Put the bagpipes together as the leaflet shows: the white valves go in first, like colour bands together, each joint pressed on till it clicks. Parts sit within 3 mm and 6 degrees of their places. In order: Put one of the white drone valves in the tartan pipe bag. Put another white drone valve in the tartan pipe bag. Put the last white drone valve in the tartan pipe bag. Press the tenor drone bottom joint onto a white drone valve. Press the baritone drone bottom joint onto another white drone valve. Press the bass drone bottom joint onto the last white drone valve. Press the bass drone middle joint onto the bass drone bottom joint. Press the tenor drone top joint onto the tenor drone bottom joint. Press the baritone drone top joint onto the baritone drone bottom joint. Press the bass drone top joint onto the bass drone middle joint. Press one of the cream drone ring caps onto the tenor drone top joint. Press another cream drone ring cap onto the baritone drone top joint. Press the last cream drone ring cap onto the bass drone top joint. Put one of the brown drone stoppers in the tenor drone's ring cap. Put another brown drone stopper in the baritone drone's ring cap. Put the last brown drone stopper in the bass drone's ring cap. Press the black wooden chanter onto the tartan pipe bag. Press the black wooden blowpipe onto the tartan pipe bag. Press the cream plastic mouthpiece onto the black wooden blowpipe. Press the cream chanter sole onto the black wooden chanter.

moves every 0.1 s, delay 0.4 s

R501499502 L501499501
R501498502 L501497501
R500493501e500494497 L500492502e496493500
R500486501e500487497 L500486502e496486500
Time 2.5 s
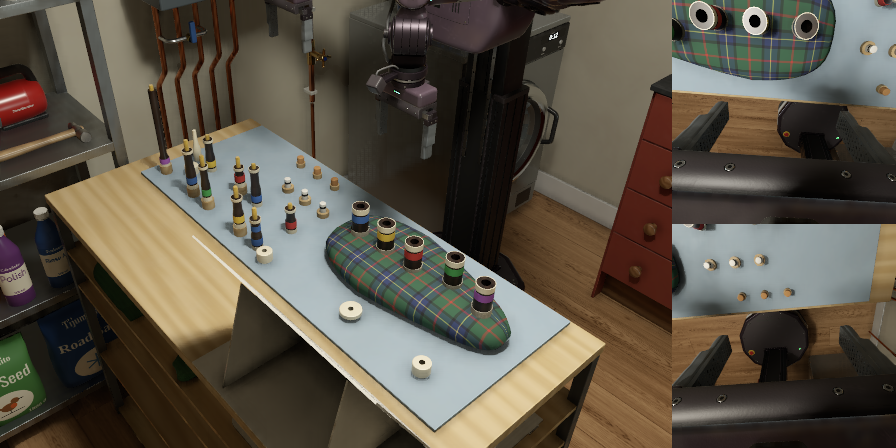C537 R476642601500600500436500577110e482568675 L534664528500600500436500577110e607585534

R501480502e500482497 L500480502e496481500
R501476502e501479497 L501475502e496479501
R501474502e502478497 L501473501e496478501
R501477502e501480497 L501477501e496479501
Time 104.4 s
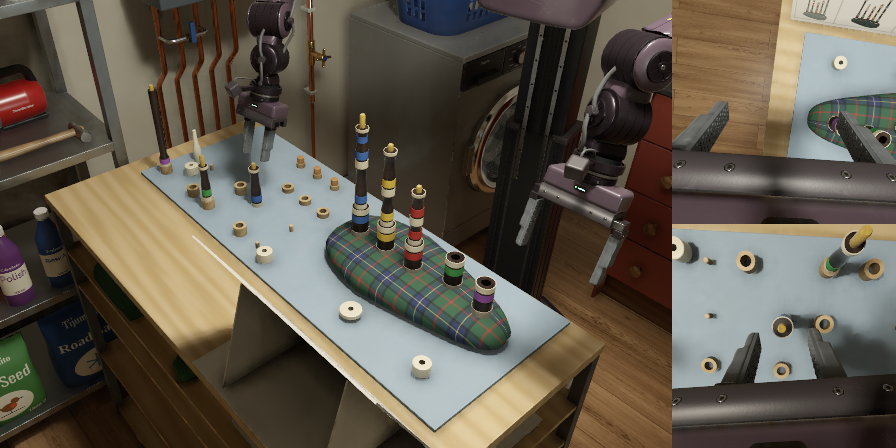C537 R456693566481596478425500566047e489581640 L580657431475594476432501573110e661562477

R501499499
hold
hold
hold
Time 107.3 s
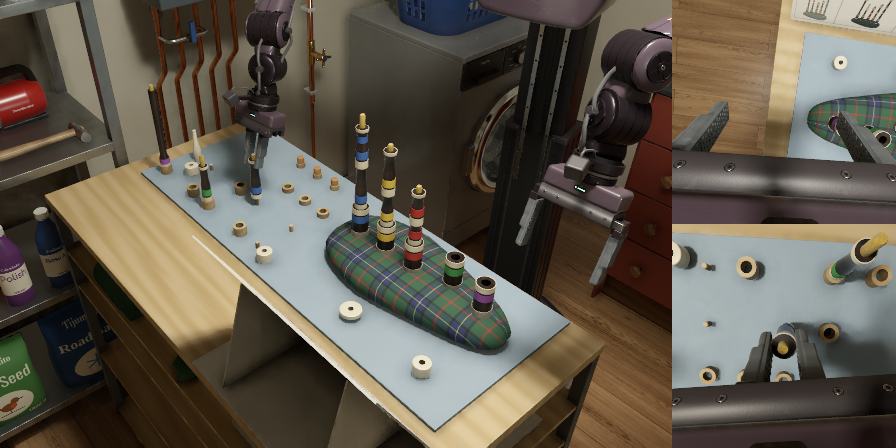C537 R456692563480595478425500566022e488581637 L580657432475594476432501573110e661562477

R530462479500492500500
R530461480500491500500
R530460481500490499500
R530460481500489499500
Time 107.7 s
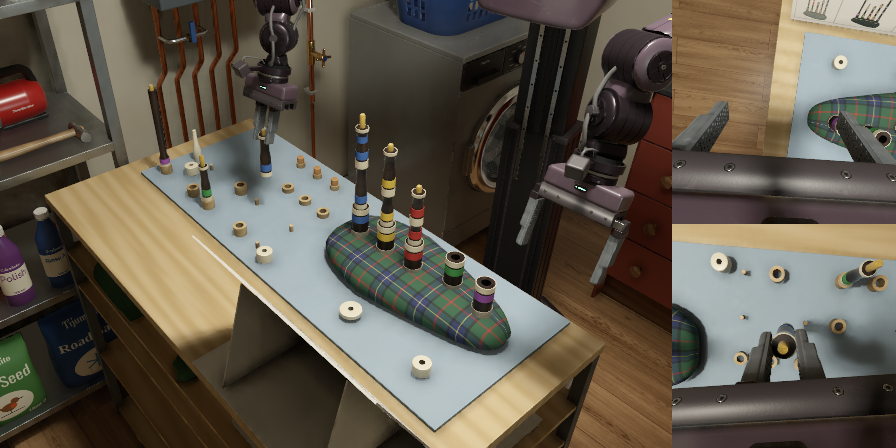C537 R465674555481595477422499562022e488576638 L581657432475594476432500573110e661562477

R529461481500489500500
R528461480500489500500
R528461479500488500500e498483477
R528461478500488500500
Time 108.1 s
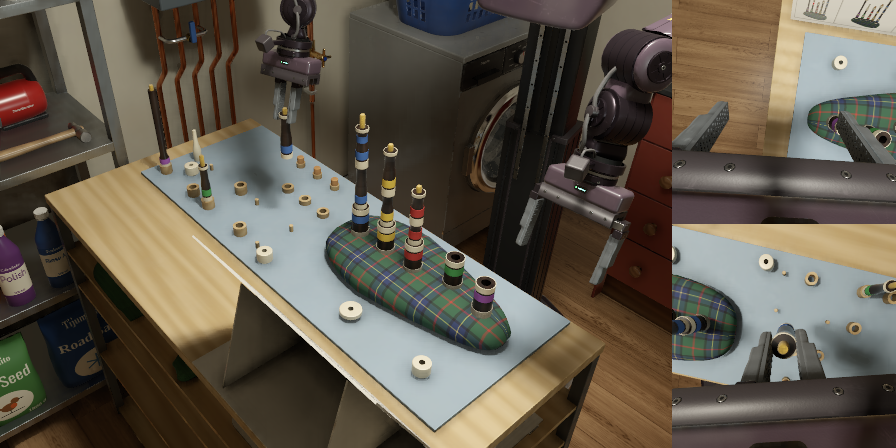C537 R478657546485595474413500550022e488572636 L581657432475594476432500573110e661562477

R529461477500489500500
R530463477500489500500e502475472
R531465477500490500500e506465472
R532467477500491500500e511460471
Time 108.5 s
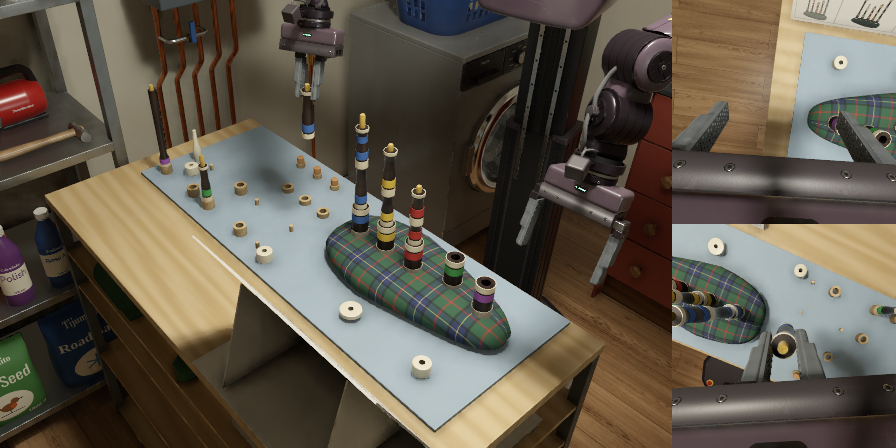C537 R490640536490595472406500534022e487566628 L581657431475594476432500573110e661562477

R531472479500493500500e511469473
R528479482500494500500
R522489487500496499500
R514497492500498499500
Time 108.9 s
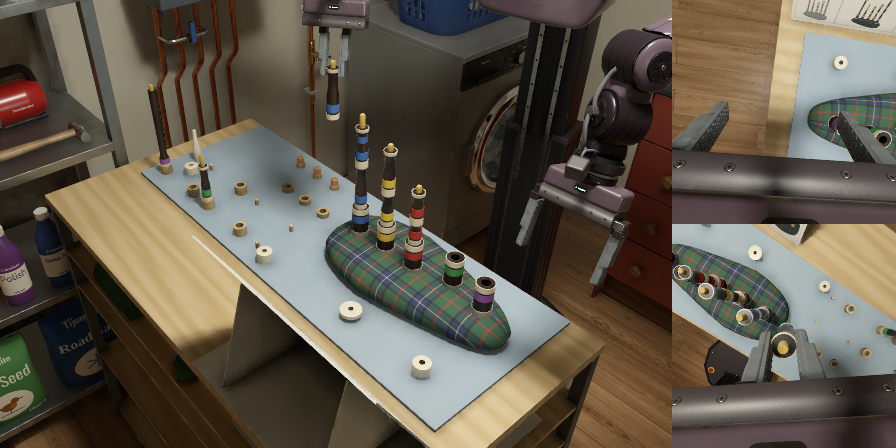C537 R503625526494596471402500519022e489552617 L581657432475594476432501573110e661562477

R507501497
R502501500499499500500
hold
hold
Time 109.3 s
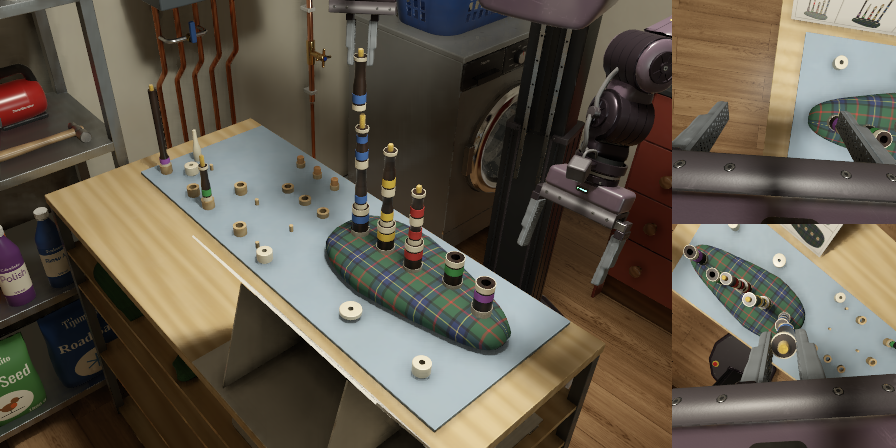C537 R513619519496596471401500513022e492547609 L581657431475594476432500573110e661562477

hold
hold
hold
R500500502
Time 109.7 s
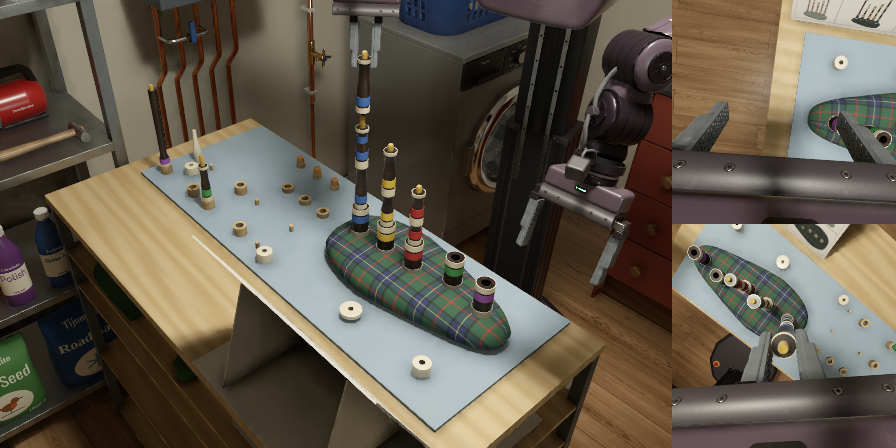C537 R513619518496595471401500512022e492547609 L581657432475594476432500573110e661562477

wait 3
R500500502
R500502502
R500504502
R500504502
R500505502
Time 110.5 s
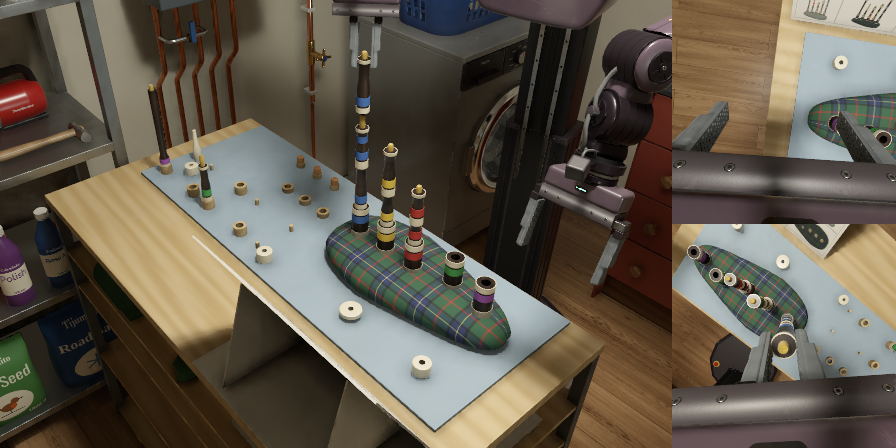C537 R513620518496596471401500512022e492547609 L581657431475594476432500573110e661562477

R500505502
R501505502
R501505502
R500505501
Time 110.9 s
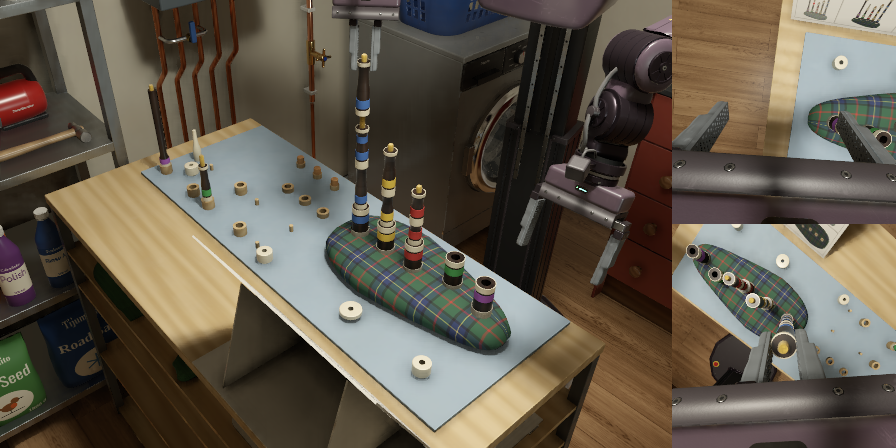C537 R513621519496596471401500512022e491548609 L581657431475594476432500573110e661562477

R500505501
R500506502
R500507502
R500506502
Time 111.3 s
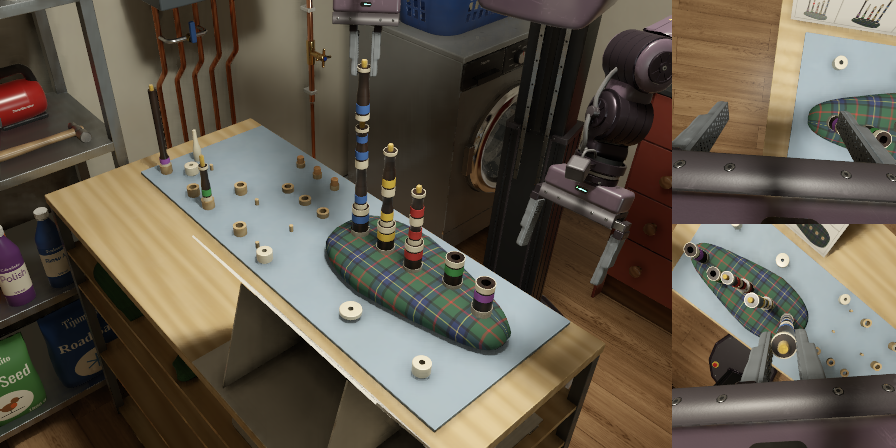C537 R513624519496595470401500512022e491549608 L581657431475594476432500573110e661562477

R500507502
R500509502
R500510502
R500509502
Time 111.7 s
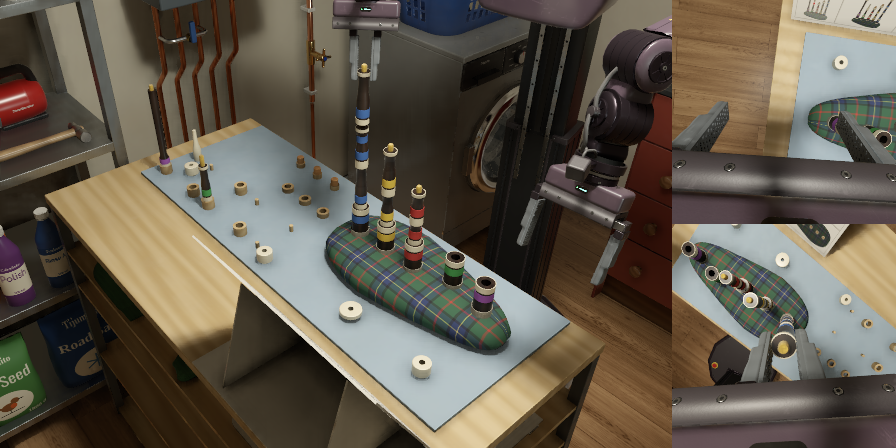C537 R513626519496595470401500512022e491550608 L581657431475594476432500573110e661562477

R500508502
R500507502
hold
hold
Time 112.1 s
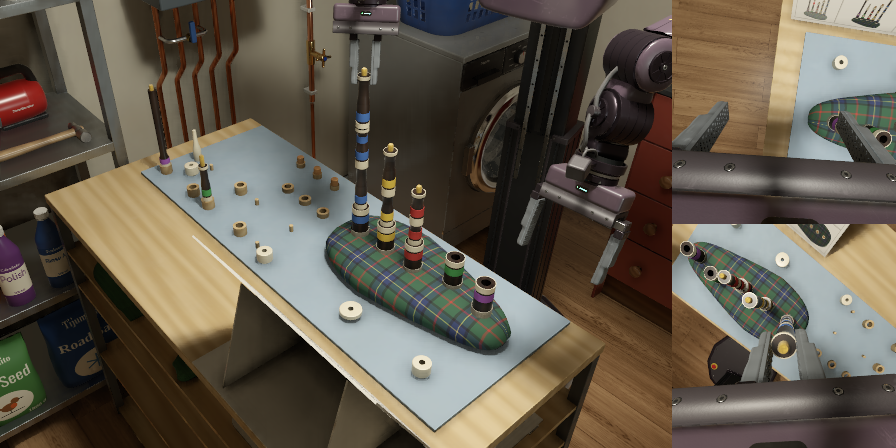C537 R513628519496595470401500512022e490551608 L581657431475594476432500573110e661562477

R500504502
R500501502501500500525
R500500502
hold
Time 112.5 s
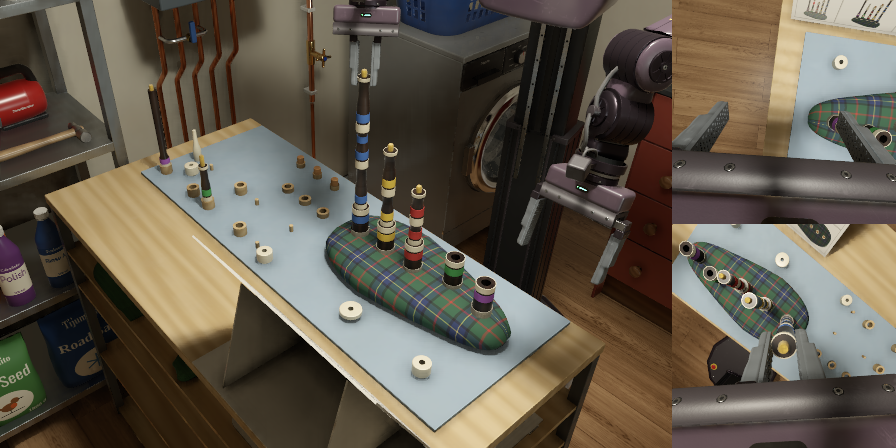C537 R513628519496595470401500512022e490551608 L581657432475594476432500573110e661562477

hold
hold
hold
R500500503
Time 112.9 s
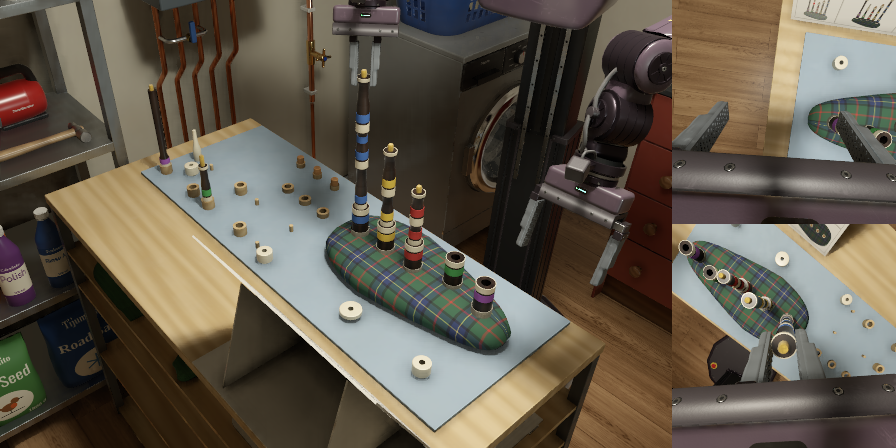C537 R513628518496596471401500512026e490551608 L581657431475594476432500573110e661562477

R500501510e499499506
R499504519e497501515
R495516525499500500500e495510520
R490529526499500500508e493518522
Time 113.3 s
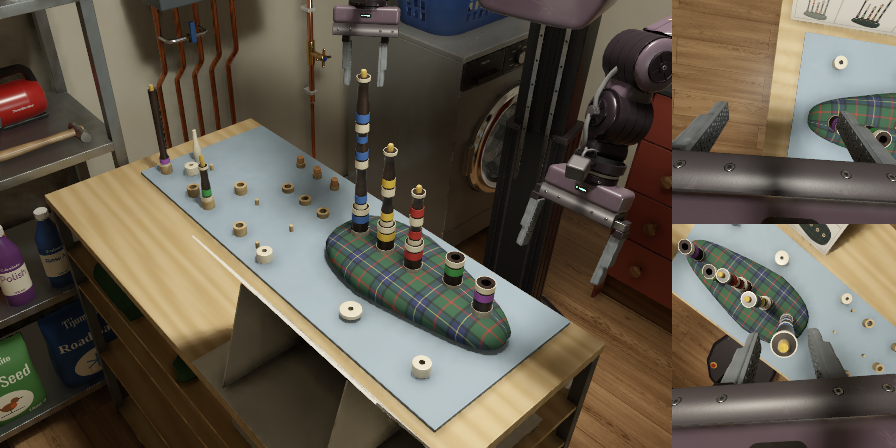C537 R513628519496596471401499512047e490551608 L581657431475594476432500573110e661562477

R485539522499500500500e493522519
R482545515498500500500e495522513
R480547509
R479546505498500500500
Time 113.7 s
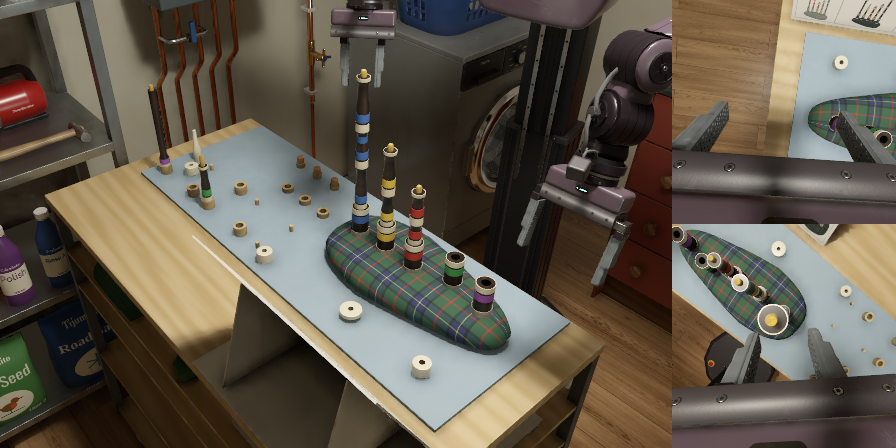C537 R511635528496595470401499512047e488555617 L581657432475594476432500573110e661562477

R477545499
R474544495498500500500e498518491
R473541490e499515484
R473540487498500501500e500515479
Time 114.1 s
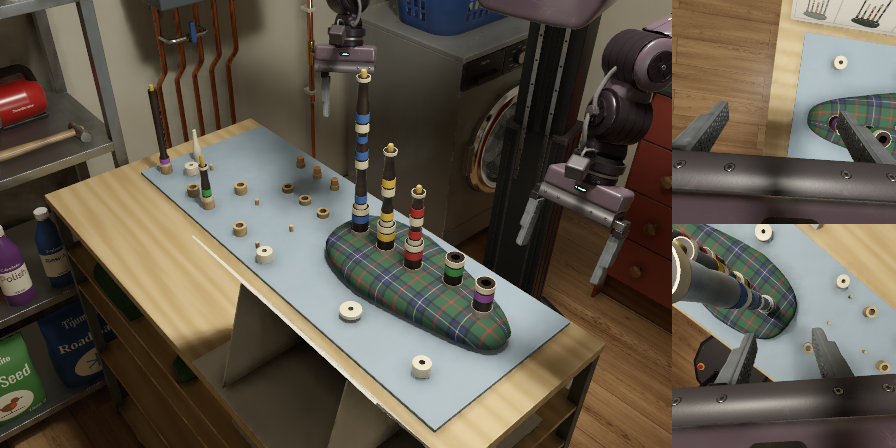C537 R502656532496595468401500512055e486564622 L581657431475594476432500573110e661562477

R473540485497500501500e500518477
R473540485e502521476 Le496500499
R474541487498500500500e504523474
R474541488497500500500e506524475
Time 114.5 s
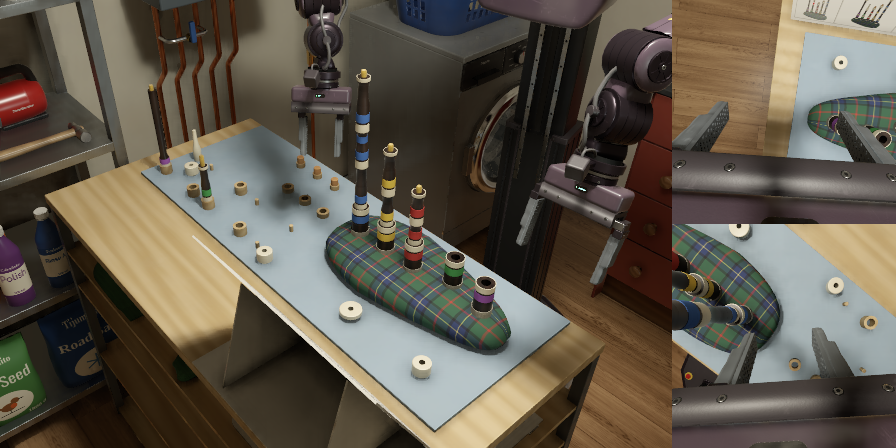C537 R490675528496594466401500512055e486572617 L581657432475594476432501573110e661562477

R473540489
R472539490498501501500
R474535491
R479528492
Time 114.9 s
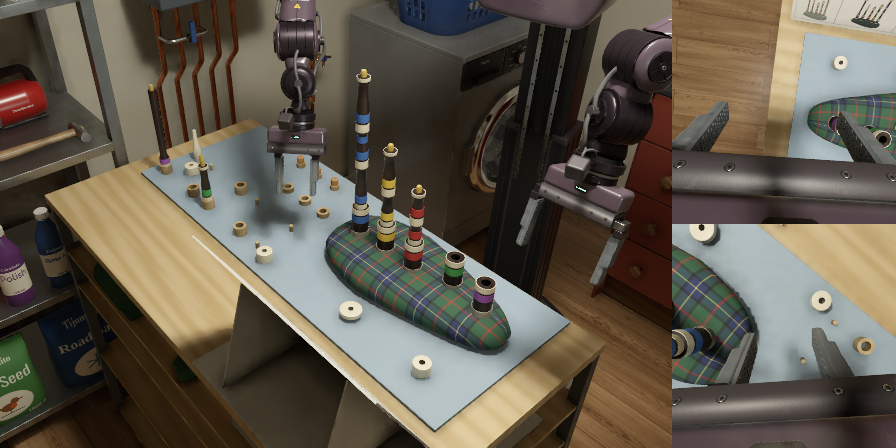C537 R478694522496593463401500512055e487581607 L581657431475594476432500573110e661562477

R486520493499500500500
R493514496
R498507498
R500501500
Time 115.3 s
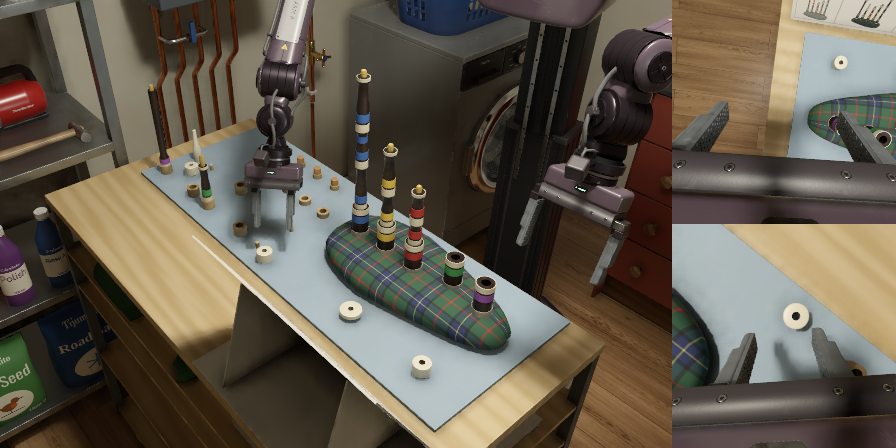C537 R466710518495592462401500513055e492594597 L580657431475594476432500573110e661562477

hold
hold
R500508497
R499516492
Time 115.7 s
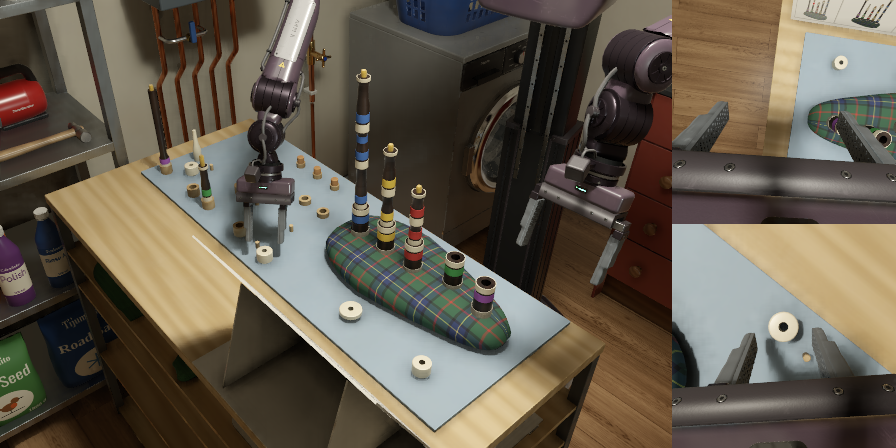C537 R464714517495592462401500513055e495598594 L581657432475594476432500573110e661562477

R501517492
R501512494
R501507498
hold
hold
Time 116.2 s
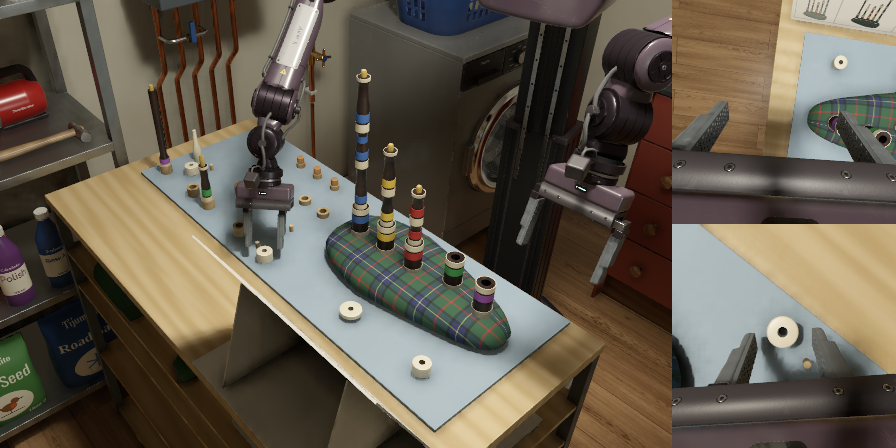C537 R464719514495592462401500513055e499604589 L581657432475594476432500573110e661562477

R501498502499500500460
R501498502500500500460
R501499502500500500460
R501498501500500500460
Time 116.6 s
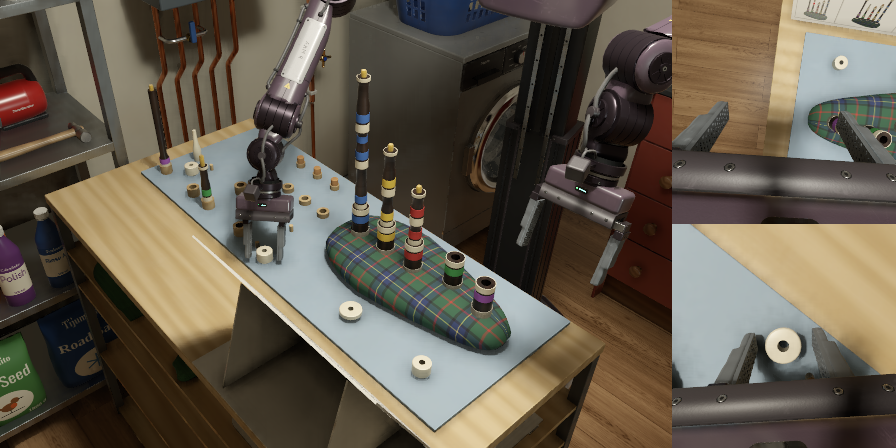C537 R464722513495592462401500513055e502606587 L581657431475594476432500573110e661562477

R501499502500500500465
hold
R502497502
R501488501
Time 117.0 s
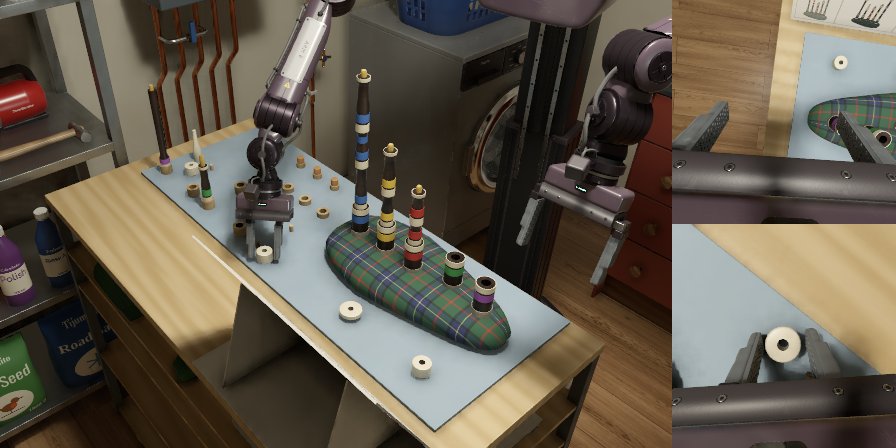C537 R464722513495592461401500513032e502606587 L581657431475594476432500573110e661562477

R501477499
R504465493e487473501
R508457484
R512456474
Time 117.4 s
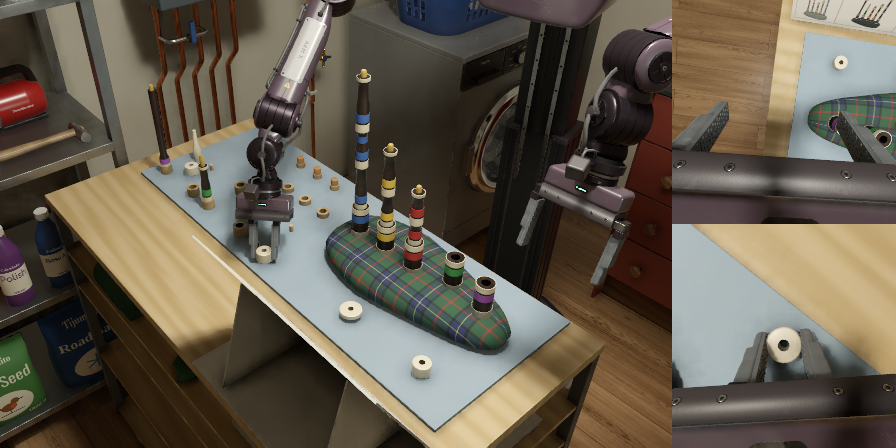C537 R464721513495592461401500513032e500605588 L581657431475594476432500573110e661562477

R517461466
R520465462
R522466462
R525465466
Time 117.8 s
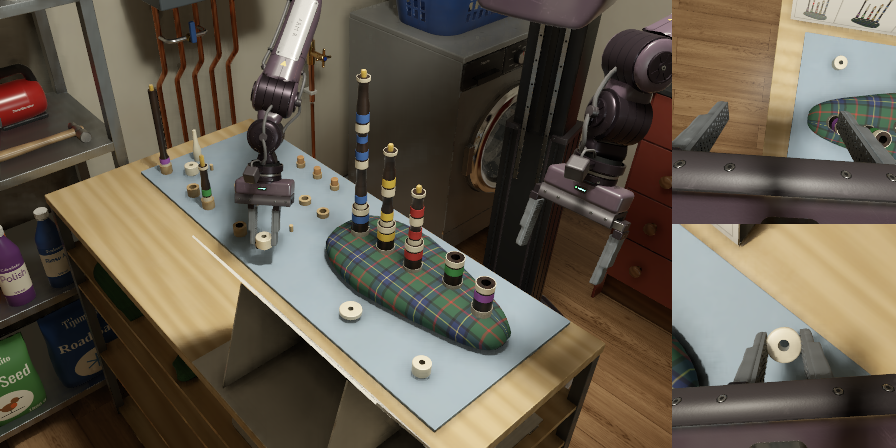C537 R466705508495592461401500513032e495592588 L581657432475594476432500573110e661562477

R528463470e512481479
R529461474500499500500
R529459477500498500500
R530459479500498500500
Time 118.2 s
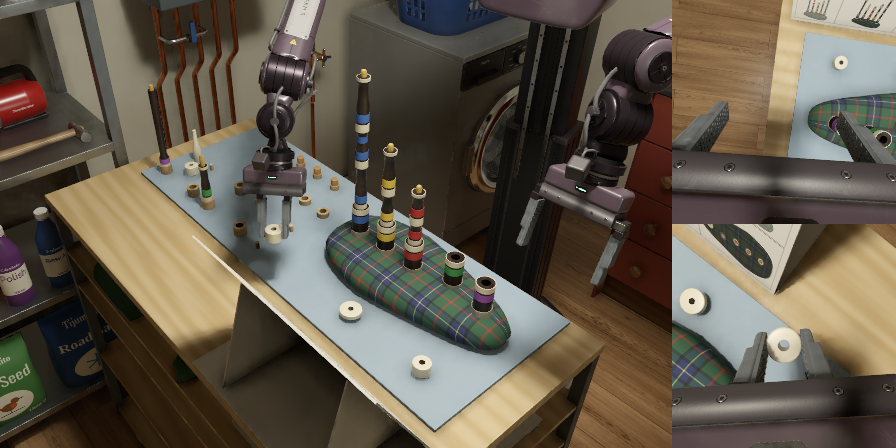C537 R474690491495592461401500513032e498586580 L581657431475594476432500573110e661562477

R530459480500497500500
R530459480500497500500
R531458481500497500500
R534459486500497500500e515479486
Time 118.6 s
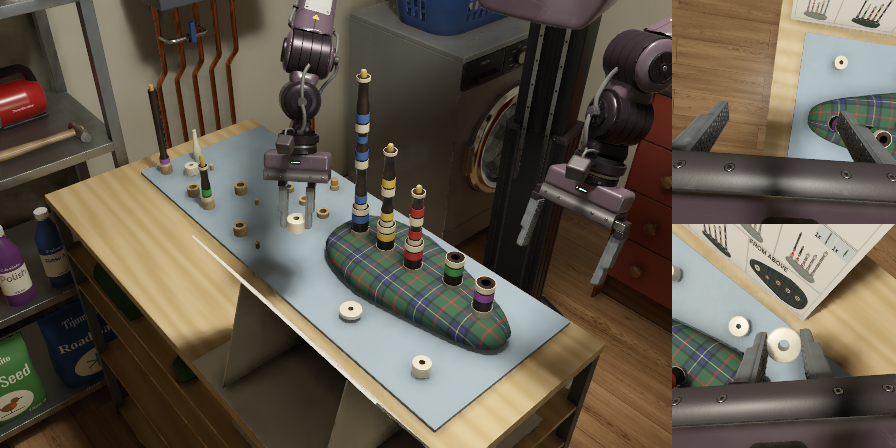C537 R487673479496592461401500511032e501576574 L581657431475594476432500573110e661562477

R537462491500497500500e514479488
R539469503500497500500e506482497
R541476515
R541486527500498499500
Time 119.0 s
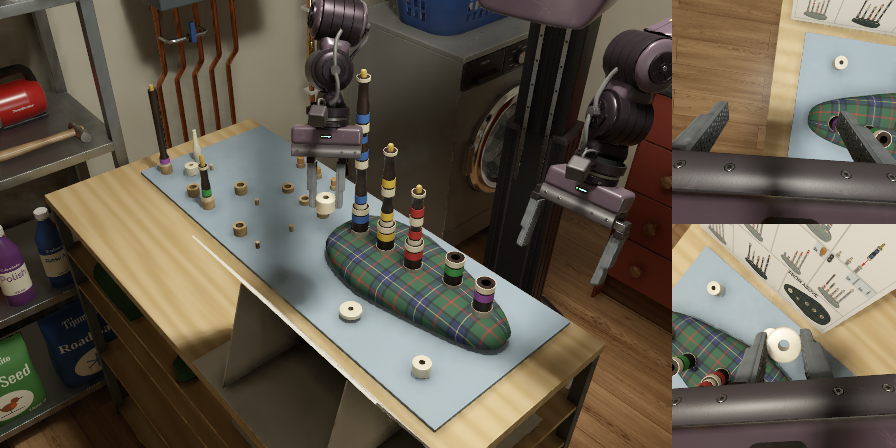C537 R500655469497592461400500507032e506567569 L581657431475594476432500573110e661562477

R541496534500497499500
R538507537500497500500e490500512
R534517536500497500500e493503508
R526526529
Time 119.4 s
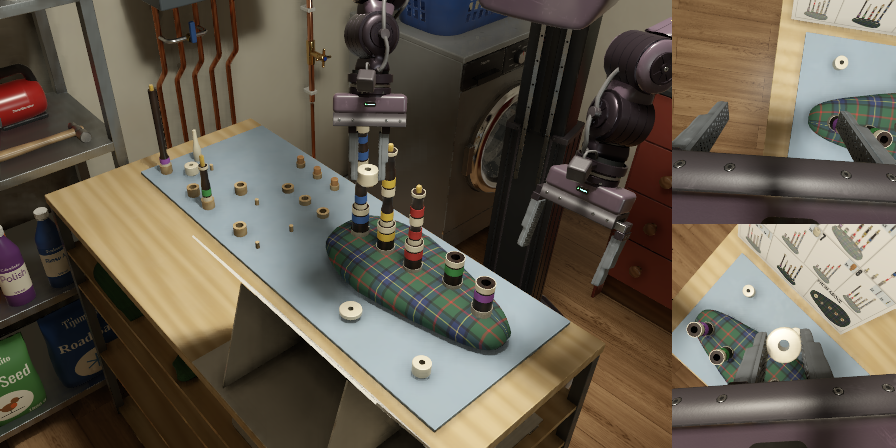C537 R518643471498592461400499503032e505560572 L581657431475594476432500573110e661562477

R517530521501498499500
R509526512
R503520506
R501510503
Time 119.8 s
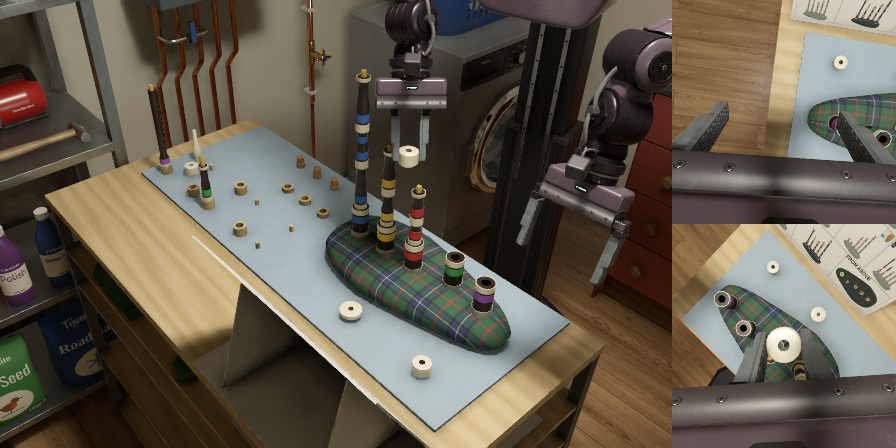C537 R534647486500592461400499499032e501561576 L581657432475594476432500573110e661562477

R500502502
hold
hold
hold
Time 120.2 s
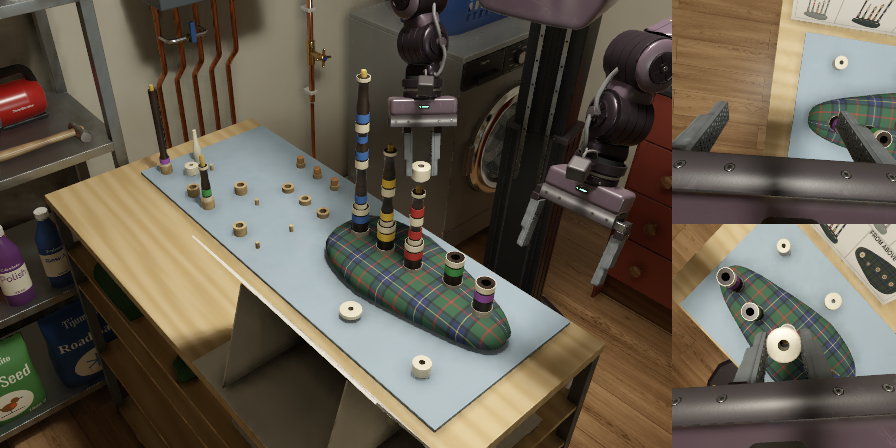C537 R537658490501592462400500497032e500566576 L581657431475594476432500573110e661562477

hold
hold
R499499502
hold
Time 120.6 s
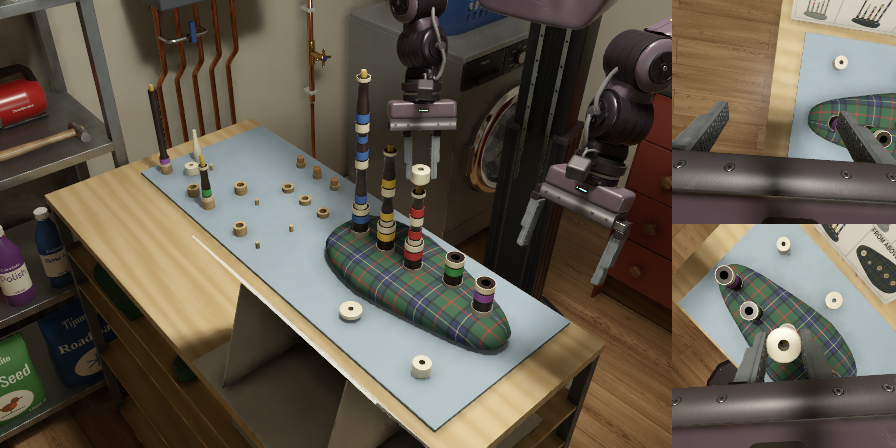C537 R538658490501592462400500497032e500566576 L581657431475594476432500573110e661562477

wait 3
R501501501
R501503501
R500505501
R499505502
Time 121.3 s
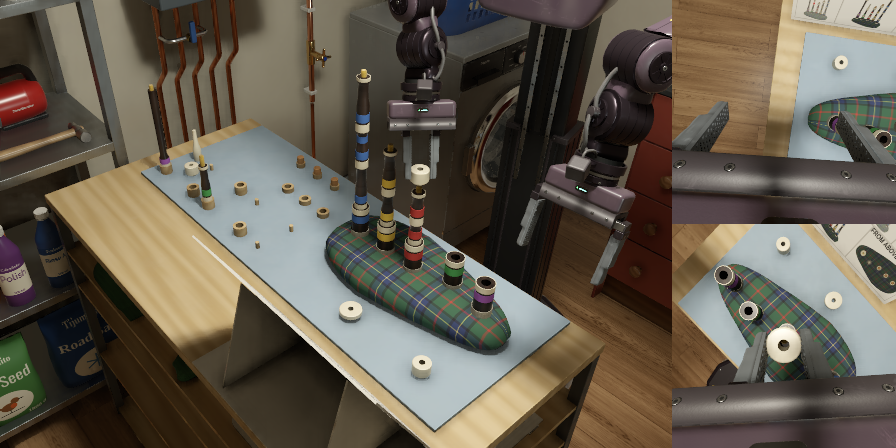C537 R537658490501592462400500497032e500566576 L581657431475594476432500573110e661562477

R499505502
R500504502
R500505502
R500505502
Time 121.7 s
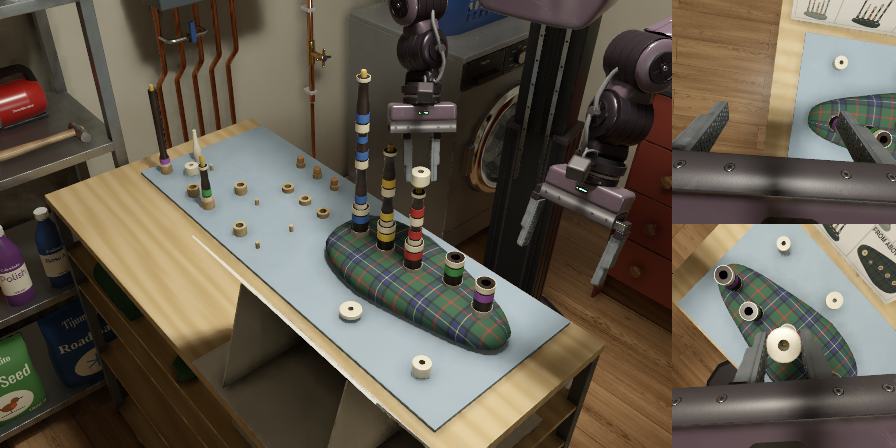C537 R538660490501592462400500497032e500568576 L581657431475594476432500573110e661562477

R500505502
R500505502
R500507503e502503497
R500507503500500500500e503502495
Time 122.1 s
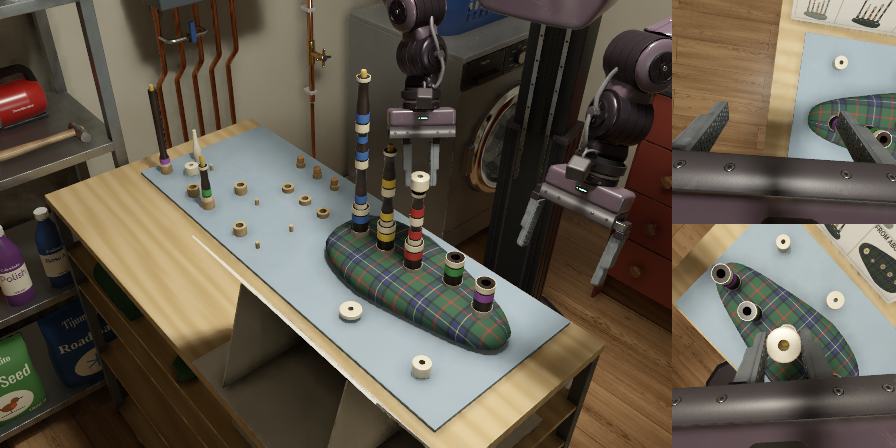C537 R537663490501592461400500497032e500569575 L581657431475594476432500573110e661562477

hold
hold
hold
R499503502
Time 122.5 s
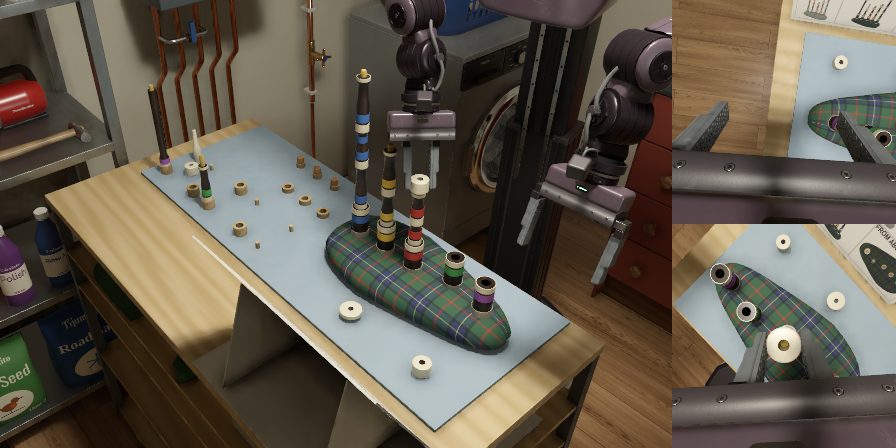C537 R538663490501592460400500498032e501569575 L581657432475594476432500573110e661562477

R499500503501500500524
hold
R500499503
hold
hold
